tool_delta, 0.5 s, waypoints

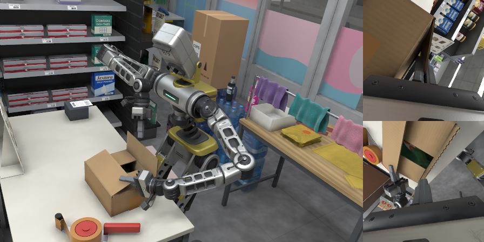R -90 719 1218, 6 93 -36, 22 34 91, 0. L -132 826 1044, -90 19 38, -29 -94 -21, 3. Base. Camera 956, 5 46 89, 99 -12 0

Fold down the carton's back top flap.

R495523502517509537500 L500500500499500501497 B500500500
